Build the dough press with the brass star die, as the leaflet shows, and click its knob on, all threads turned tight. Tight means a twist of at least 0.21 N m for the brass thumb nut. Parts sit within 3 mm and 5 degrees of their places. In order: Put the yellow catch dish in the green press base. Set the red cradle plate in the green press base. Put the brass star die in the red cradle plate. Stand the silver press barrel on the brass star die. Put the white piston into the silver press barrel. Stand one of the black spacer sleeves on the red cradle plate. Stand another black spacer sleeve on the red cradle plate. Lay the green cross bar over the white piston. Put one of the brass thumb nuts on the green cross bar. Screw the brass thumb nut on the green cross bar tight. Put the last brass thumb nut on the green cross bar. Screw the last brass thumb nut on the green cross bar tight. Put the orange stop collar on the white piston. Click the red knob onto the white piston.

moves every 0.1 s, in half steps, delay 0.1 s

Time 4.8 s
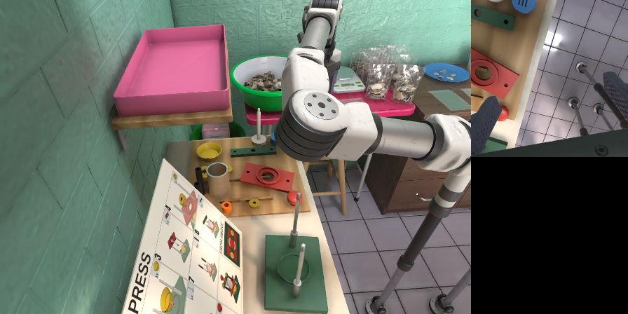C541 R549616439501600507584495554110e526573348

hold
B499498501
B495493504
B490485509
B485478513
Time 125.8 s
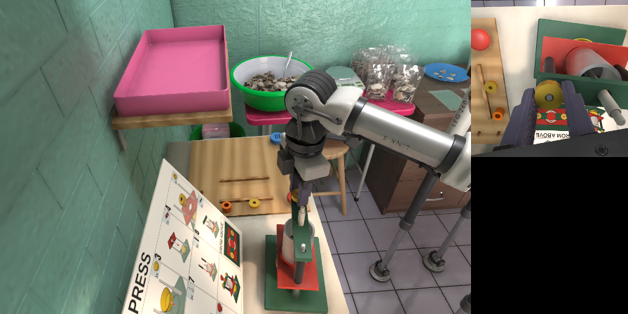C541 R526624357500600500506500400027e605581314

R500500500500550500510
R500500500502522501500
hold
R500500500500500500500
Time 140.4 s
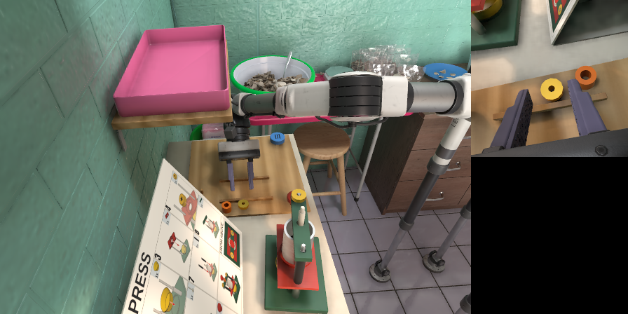C541 R498660394504567426400500496039e553582378

R501536475
R501522486
R500510494
hold
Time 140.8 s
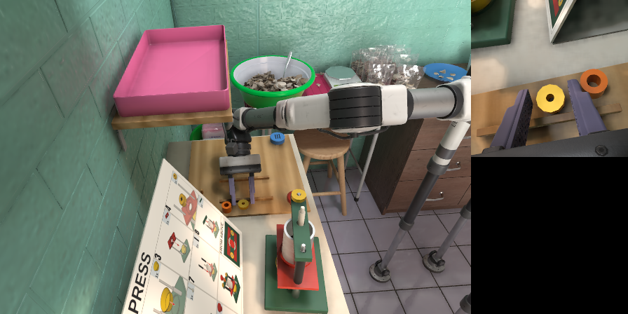C541 R498666389504567426400500496039e553584376

hold
R500500500502500501480
hold
R500498500500500500500
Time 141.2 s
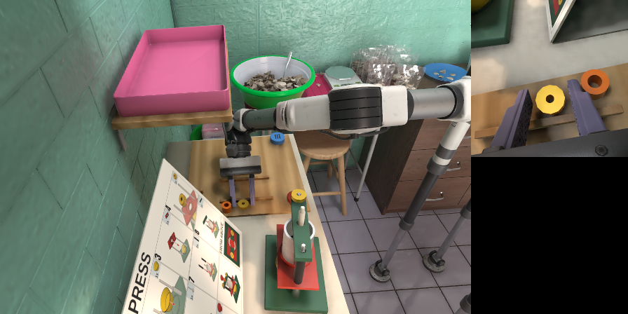C541 R498667389503567426400500496039e553584375

hold
hold
hold
hold
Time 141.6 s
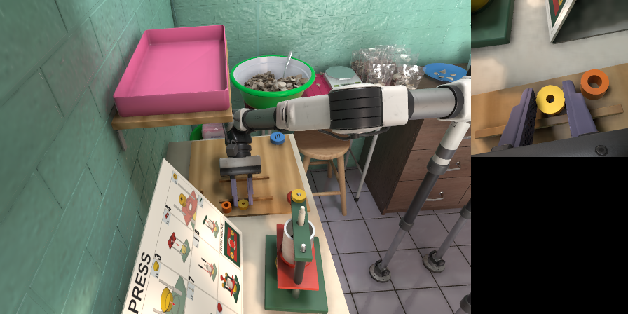C541 R498667389503567426400500496029e553584376

hold
R500466496500504500500
R502434490500508500500
R507418472500520500500
R511426457500532500500
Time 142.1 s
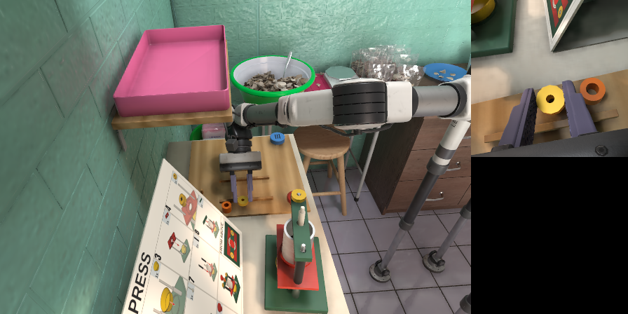C541 R498658388500567426400500500029e556575371

R511434446500538500500
R512440447500538500500e552438424
R512442447498538499500e556462412
R512442449498540499500e563478405
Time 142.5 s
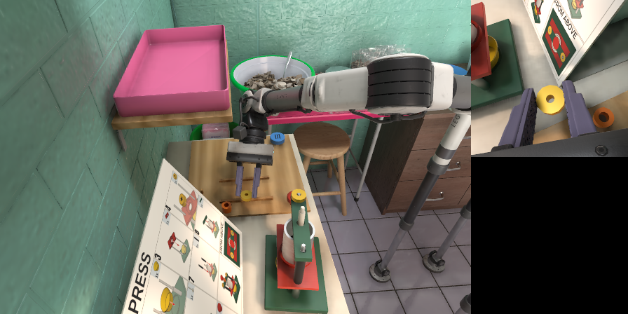C541 R501644377480567429404500527029e566562355

R512442449500540500500e571490401
R512444449500540500500e579496402
R512446447500540500500e585508405
R514448449500540500500e591518407
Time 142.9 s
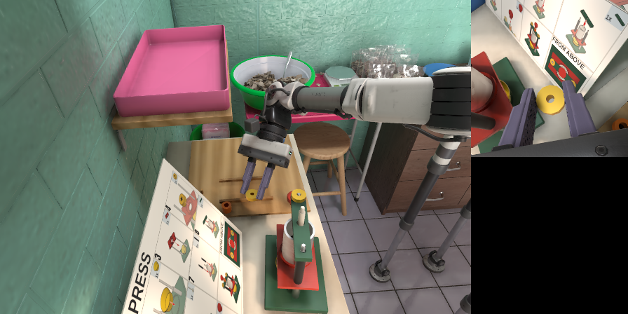C541 R503632366460567437416500554029e583561334

R514450449500538500500e595528411
R515452450499538502500e601520424
R516458448500540500500e607516435
R518460449500540500500e610528440
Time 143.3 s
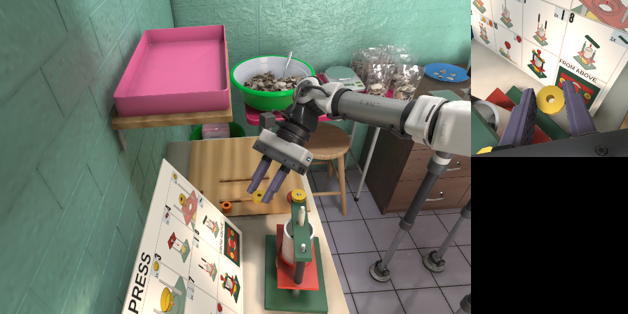C541 R506622356444567451434500575029e604565318

R518466449500540500500e611532447
R520472450500540500500
R522480451500540500500
R524486451500538500500
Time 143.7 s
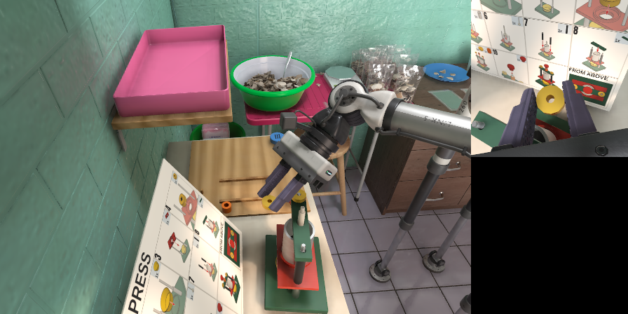C541 R510615345432567469458500591029e627571310

R525492448500538500500
R529496447500540500500
R534504447500538500500
R537508450500534500500
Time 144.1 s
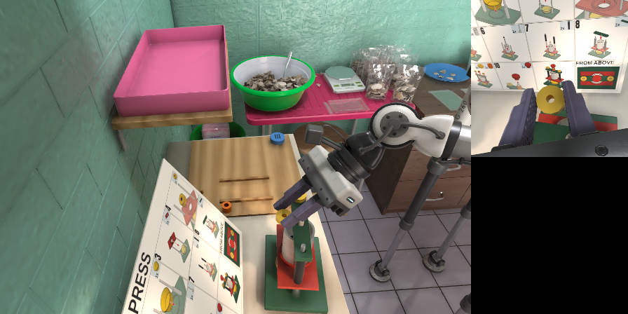C541 R516613334426567489485500599029e646576308

R530512462500524500500e555518502
R520510478500514500500
R509506493
hold
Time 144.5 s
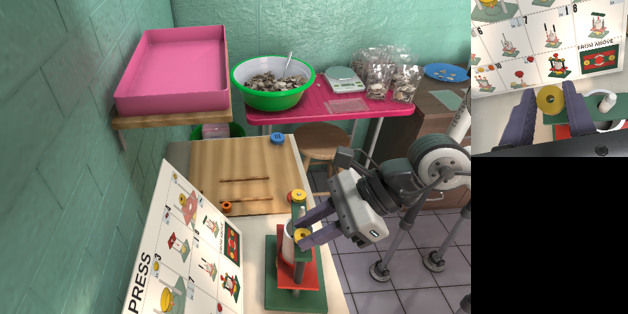C541 R522615327425566500500500600029e655579308

hold
R500508500
R500514500
R500516500
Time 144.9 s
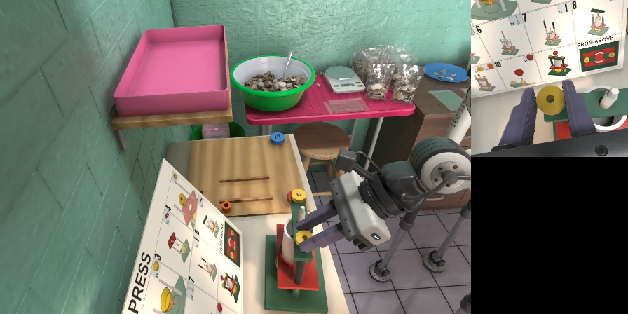C541 R522617327425566500500500600029e655580308

R500512500
R502510501
R502510501
R500512500
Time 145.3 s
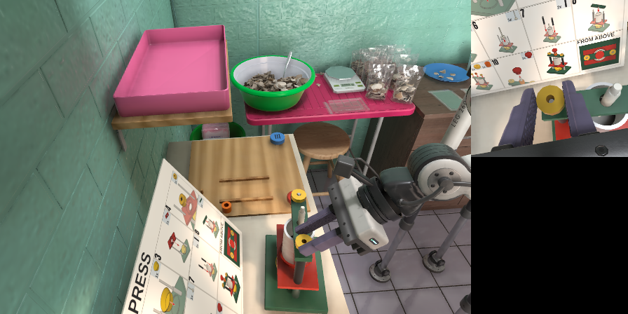C541 R522619327425566500500500600029e655581308

R500514500
R500510500
hold
hold
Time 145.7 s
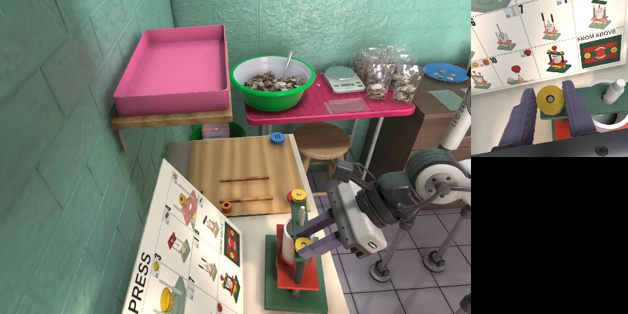C541 R522621327425566500500500600029e655582308

R500502500500500500514
hold
hold
hold
R500500500501496492500
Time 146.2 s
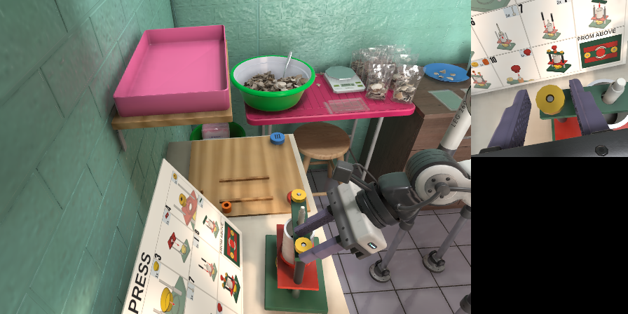C541 R522621327425566500500500600043e655582307

R501502498504488480500
R501500498503484471500
R500500500504482467500
R502500501504480467500
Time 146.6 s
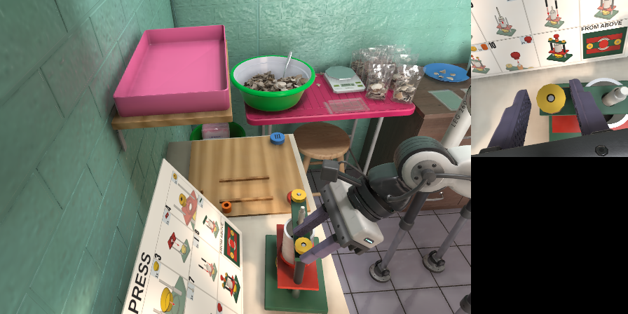C541 R522621327439579495490499599043e646573308

R503502499504480467500
R503502499505480465500
R502500501507480466500
R502500501508480469500e442482511
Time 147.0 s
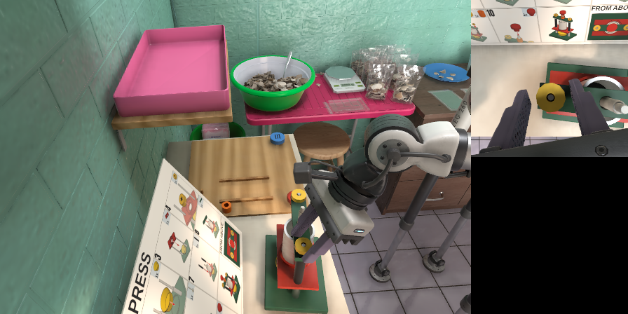C541 R523622327460591491475499597043e634565311

R504504501510482470500e442506505
R504506500512482468500e443514503
R504506501512480468500
R504504501512480468500
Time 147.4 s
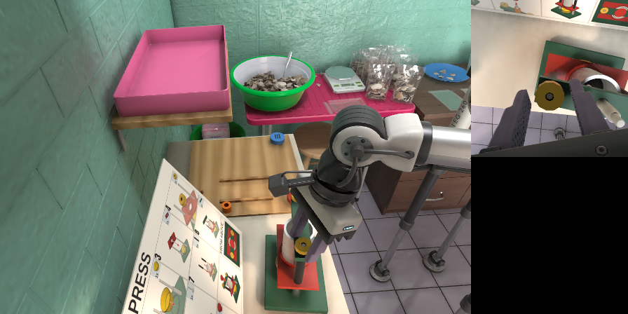C541 R523623327483598495461498592043e623565312

R504502501512480470500
R502502501510468476500
R500500500505444487500
R500500500501442496500
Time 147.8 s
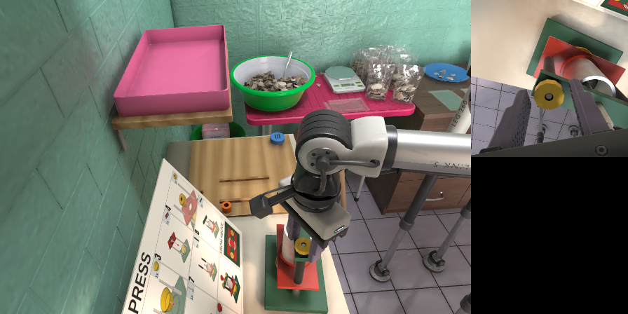C541 R524623327500600501439499579043e614564315

R500500500500466500500
hold
R500500500
hold
hold
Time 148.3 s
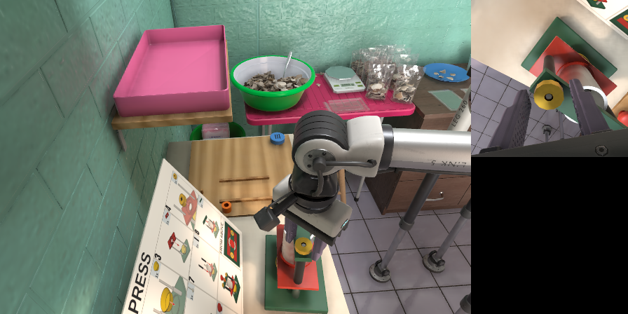C541 R524623328500600501428499569043e614563315

R499502497
R499502497500500500480
hold
hold
hold
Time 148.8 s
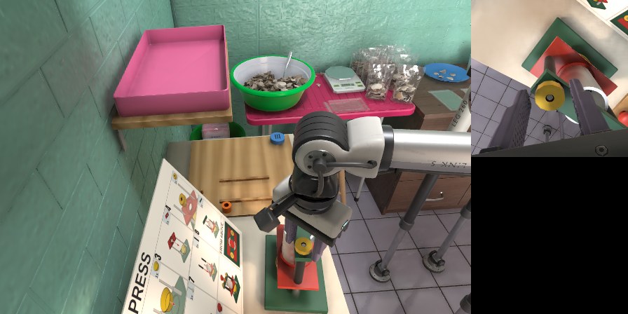C541 R524623327500600501428499569043e614563315

hold
hold
hold
hold
R500500500499526502500
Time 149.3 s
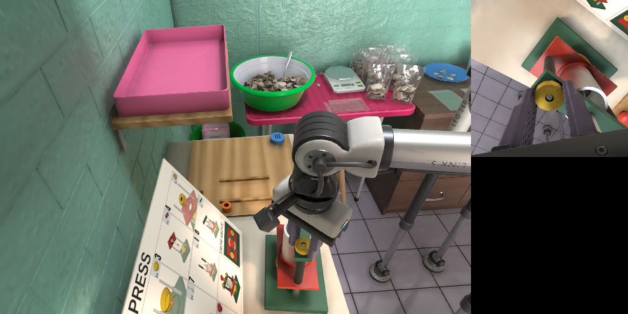C541 R524623327500600501428499569029e614563315

R500500500499570502490
R500500500500604500500
R500500500500614500500
R500500500500616500500
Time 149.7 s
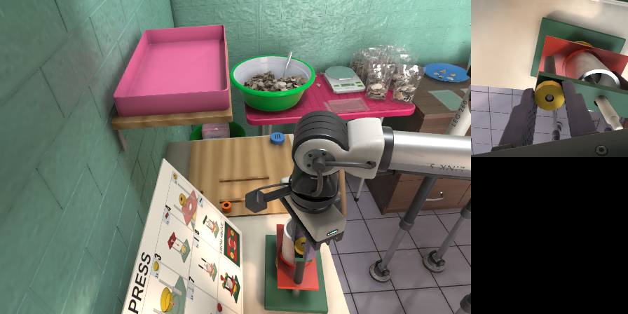C541 R524623327500600500483500598029e614567314

R500500500500616500500
R500500500502616501500
R500500500502616501500
R500500500502618501500
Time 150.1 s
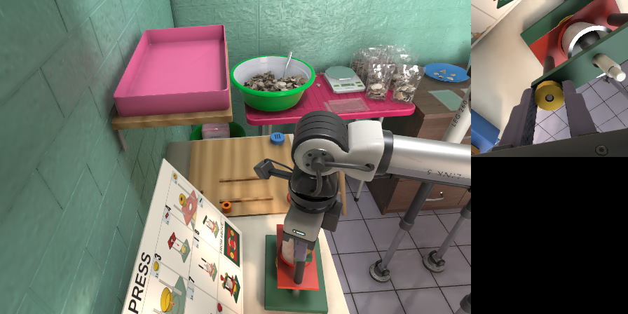C541 R524624327500600500561500579029e613572313

R500500500500618500500
R500500500500616500500
R500500500502616501500
R500500500502616501500
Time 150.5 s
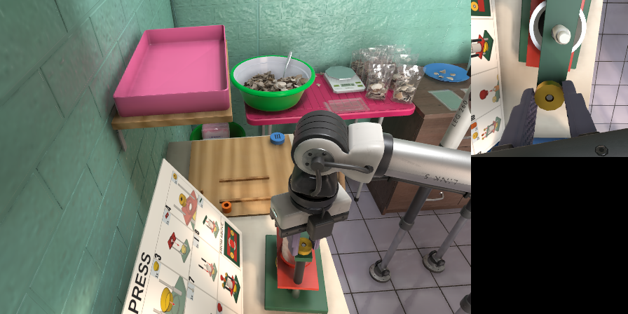C541 R524624327500600500600500507029e613576312

R500500500500616500500
R500500500499616502500
R500500500499616502500
R500500500500618500500
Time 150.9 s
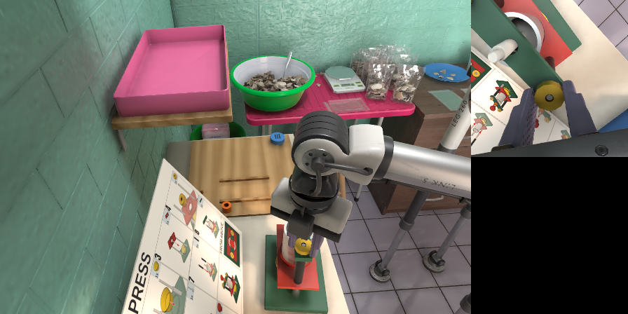C541 R524624327500600500573500431029e612579311

R500500500500618500500
R500500500502592501500
R500500500502550501500
R500500500500518500510
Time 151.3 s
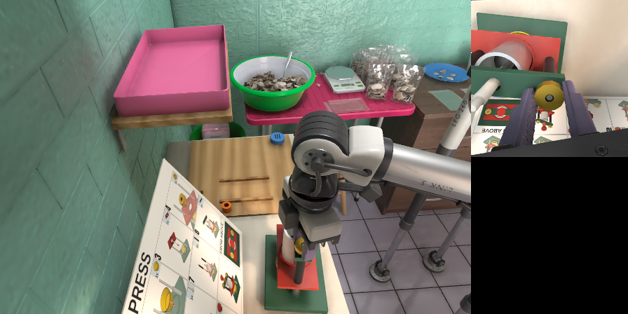C541 R524624327500600500518500402029e612581311

R500500500500504500509
hold
hold
hold
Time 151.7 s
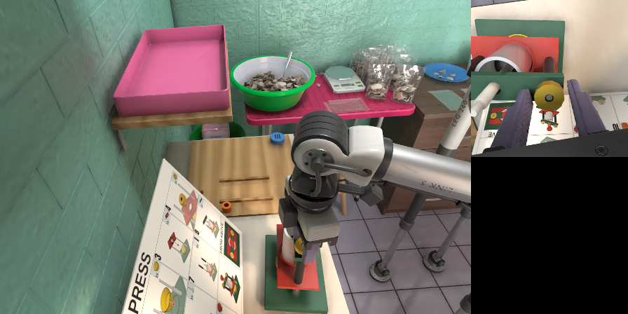C541 R524624327500600500516500401038e612581311

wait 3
R500498500500454500500
R500498500500406500500
R500500500500384500500
R500500500500384500500
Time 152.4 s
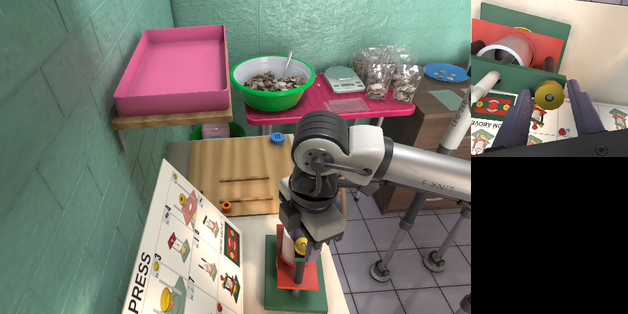C541 R524623327500600500555500417038e612579311

R500500500500384500500
R500500500500384500500
R500500500500384500500
R501500498500384500500
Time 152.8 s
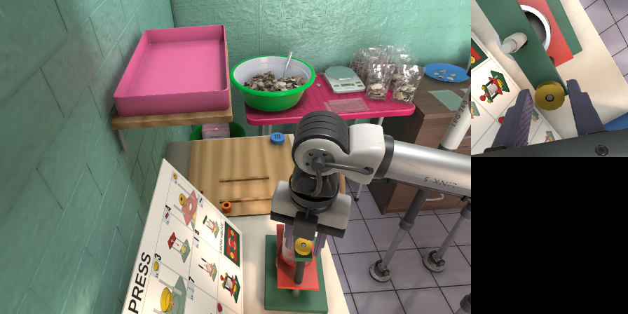C541 R524623327500600500599501485038e613576312

R500500500500384500500
R500500500500384500500e501490503
R500500500500384500500
R500500500501384498500
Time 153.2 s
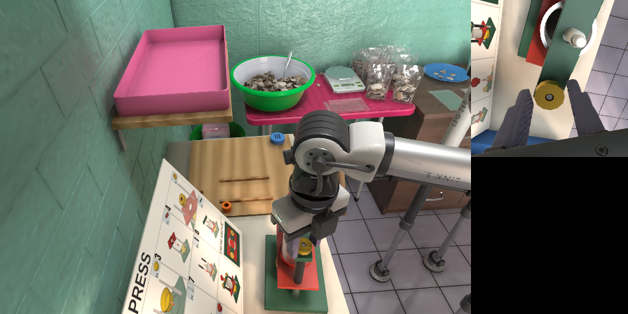C541 R524624327499600500578500563038e613573312

R500498500500382500500
R500500500500382500500
R500502500500384500500
R500500500500384500500
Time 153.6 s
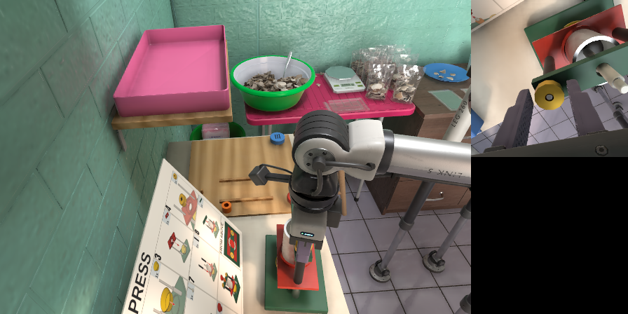C541 R524624327500600500505500600038e614569313

R500500500500384500500
R500500500500384500500
R500500500500384500500e500484504
R500498500500384500500e498502499
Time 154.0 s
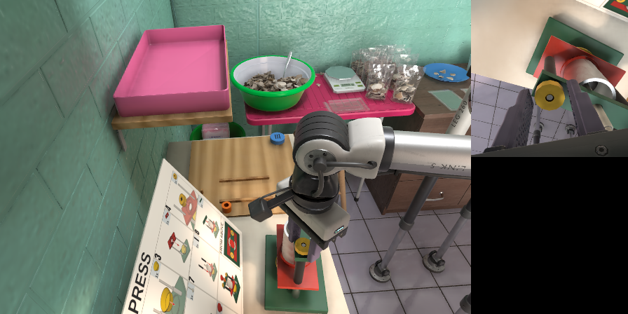C541 R524624327499600500429499571038e614564315

R500500500501384498500
R500502500501384498500e499496502
R500498500500384500500e499506497
R500500500500384500500
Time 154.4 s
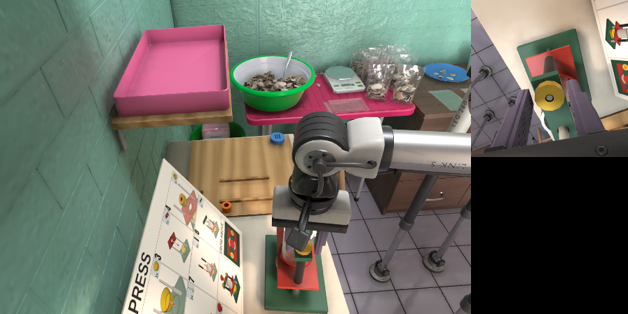C541 R524624327500600501400500495038e614564315

R500500500500384500500
R500500500499390497500
R500500500501422498500
R500500500500460500500
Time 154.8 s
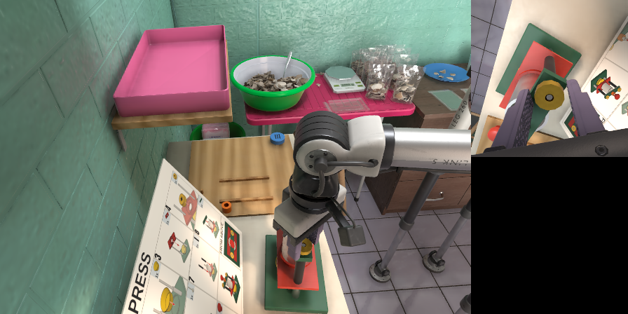C541 R524624327500600500433500426038e614560316

R500500500500486500500
R500500500500496500500
hold
R500500500500500500485
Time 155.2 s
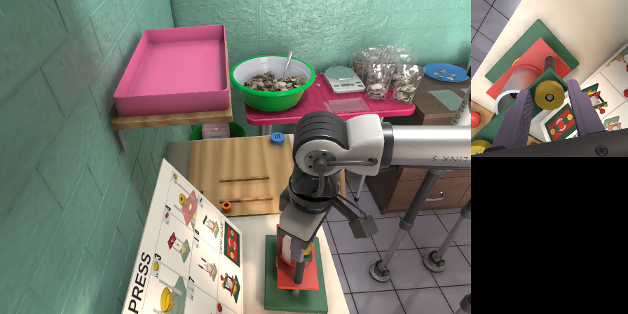C541 R524624327500600501442500419038e614560316

hold
hold
hold
hold
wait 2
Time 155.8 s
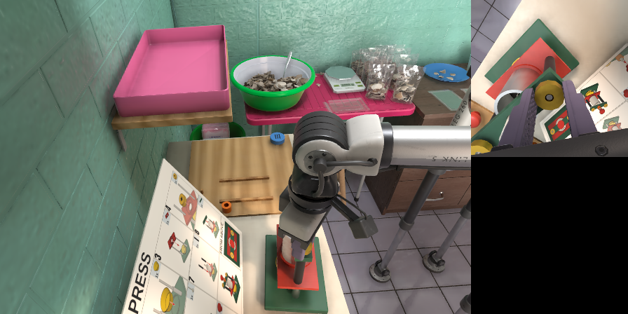C541 R524624327500600501442500419029e614560316

hold
R500500500500546500490e501520492
R500500500500594500500
R500500500499614502500
R500500500499616502500
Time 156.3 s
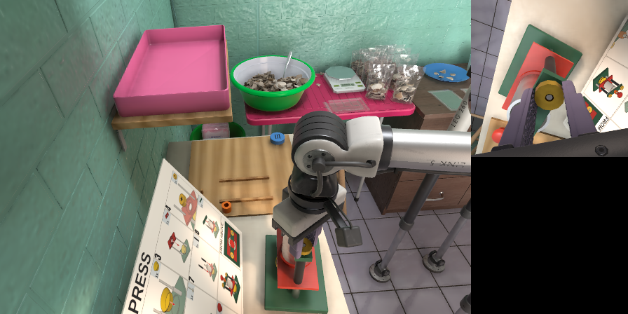C541 R524624327500600500409500459029e614564315

R500500500500616500500
R500500500502616501500
R500500500502616501500
R500500500501616503500
